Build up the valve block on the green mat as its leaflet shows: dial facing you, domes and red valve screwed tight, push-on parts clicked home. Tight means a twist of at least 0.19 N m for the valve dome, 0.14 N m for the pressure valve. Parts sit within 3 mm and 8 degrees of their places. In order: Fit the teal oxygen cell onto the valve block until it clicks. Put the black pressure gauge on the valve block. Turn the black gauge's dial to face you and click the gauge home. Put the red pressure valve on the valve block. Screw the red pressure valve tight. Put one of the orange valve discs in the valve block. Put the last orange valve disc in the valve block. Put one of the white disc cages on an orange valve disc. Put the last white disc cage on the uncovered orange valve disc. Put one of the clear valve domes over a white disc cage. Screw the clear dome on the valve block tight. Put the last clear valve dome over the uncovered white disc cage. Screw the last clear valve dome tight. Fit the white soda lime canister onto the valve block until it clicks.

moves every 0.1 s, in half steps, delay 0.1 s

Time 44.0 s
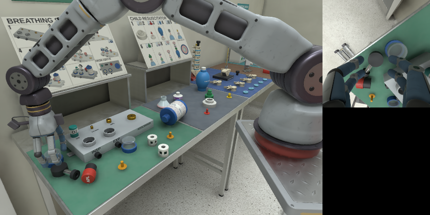C525 R417600378507600496485505599056t519465647i518536647m482536647r482464646e492486376

R495504503501588484500t500499500
R495504505502578484500
R497500503502558486500
R497500503501536490500
R499500502501518496500
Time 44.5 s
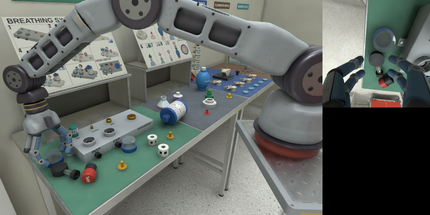C525 R416601379516598488558500582056t519464647i518536647m482536647r482464646e489494379

hold
hold
hold
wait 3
R501506498
R503516497500498500500
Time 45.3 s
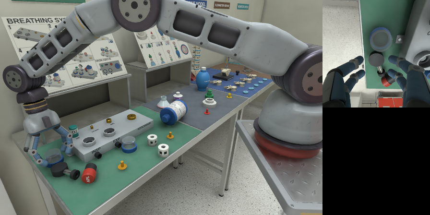C525 R416601379517598488562500579056t519464647i518536647m482536647r482464646e489494379

R505528495
R507536496500498500500t500502500i500498500m500498500r500502500
R507542496t500505500i500495500m500495500r500505500
R508540494
R505530495t500505500i500495500m500495500r500505500
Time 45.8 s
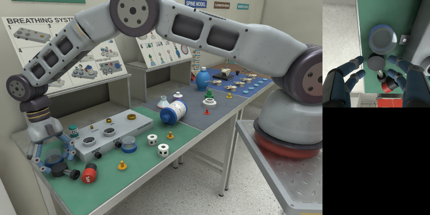C525 R418609378517598488561500580051t519467647i518534647m482533647r482467647e487498379

R503520497t500505500i500495500m500495500r500505500
Rt500505500i500495500m500495500r500505500
Rt500505500i500495500m500495500r500505500
R500500500t500505500i500495500m500495500r500505500
Rt500505500i500495500m500495500r500505500
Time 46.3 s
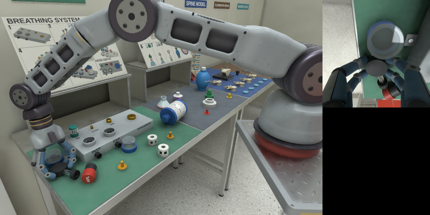C525 R418613377517598488561500580037t519474647i518527647m482527647r482473647e487500379

Rt500501500i500498500m500498500r500502500
Rt500509497i500486496m500486496r500513496
Rt500518493i500474490m500473489r500525490
Rt500523490i500467485m500466484r500533485
Rm500468486r500532486
hold
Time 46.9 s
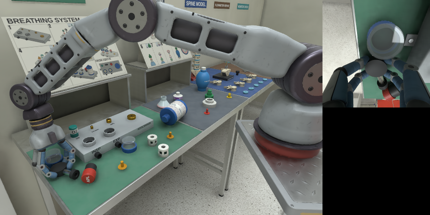C525 R418613377517598488561500580030t520478646i518524646m482523646r482476646e487500379

Ri500469487m500470487
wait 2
R499488502499496502500
R501474504501490502500
R504454509503474503500
R504442514507454504500
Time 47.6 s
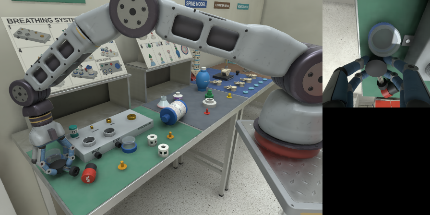C525 R418609378516598489556500583030t520478646i518524646m482523646r482476646e488497379

R504430522509434507500
R505430526513418506500
R506430531514410502500
R506430529516408496500
R508434531517408492500
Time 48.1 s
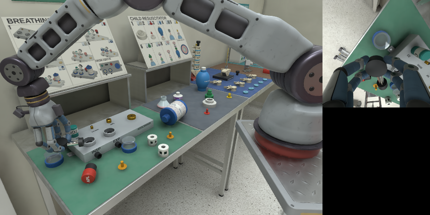C525 R419592385513599509492492599030t520478646i518524646m482523646r482476646e493484376

R506440531518408488500
R508456531518410482500
R506470529519410478500
R506486529520412474500
R506496531521414471500
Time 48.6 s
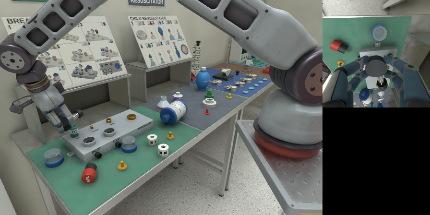C525 R421579394509594533420486559030t520478646i518524646m482523646r482476646e498474372

R506502531522416465500
R506500529521416462500
R508502529522420458500
R508502531523422455500
R506502531525424449500
